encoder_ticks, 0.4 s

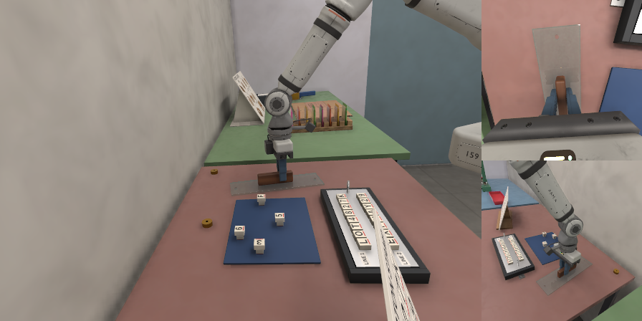R joints 32 52 92 0 37 -18, 556 -315 30, 0 0 -100, 24 97 0, 17. Torso joints 540. Base. Camera 894 394 397, -27 -89 -37, -94 32 -9
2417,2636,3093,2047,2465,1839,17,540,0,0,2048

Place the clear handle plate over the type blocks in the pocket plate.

2417,2631,3094,2047,2469,1839,0,540,0,0,2048
